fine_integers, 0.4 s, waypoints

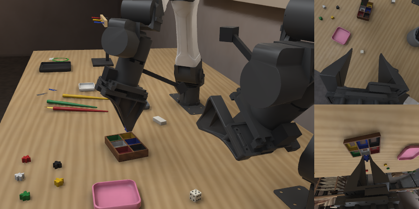R 317 -31 63, 34 6 -94, -15 99 1, 15. L 217 200 156, 24 -58 -78, -96 -24 -12, 75. Camera 482 686 378, -29 -90 -34, -95 30 2
31670,-3056,6311,-2040,27826,488,1480,21696,19979,15559,20898,-17062,8336,7500

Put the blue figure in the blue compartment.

30489,-3687,4870,-1869,27905,463,480,21692,19981,15559,20900,-17060,8337,7500
